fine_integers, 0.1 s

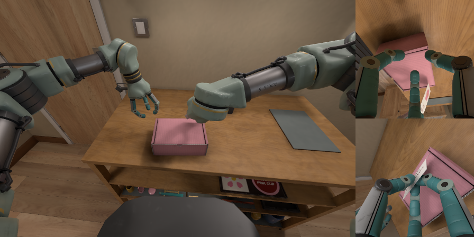R 527 -65 189, 71 1 -70, -70 -1 -71, 0, tips 0 -7 146, 5 4 144, -7 4 144. L 573 135 150, 0 -20 -98, 97 25 -5, 40, tips 0 28 147, 24 -14 147, -24 -14 146. Base. Head 1 42. Camera 110 2 529, 74 1 -67, 2 -100 0
52736,-6522,18906,-17643,17458,-7277,0,0,-743,14597,532,448,14442,-681,447,14395,57272,13547,14969,18386,23796,-2486,3973,0,2791,14668,2420,-1388,14686,-2410,-1384,14638,0,0,0,168,7325

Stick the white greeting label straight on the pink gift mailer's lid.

52365,-692,18202,-17654,17464,-7237,0,0,168,14089,-282,-186,13907,127,-94,13884,57296,13619,14939,18383,23793,-2487,4032,0,2804,14713,2458,-1396,14696,-2408,-1385,14706,-3,-2,3,156,7325
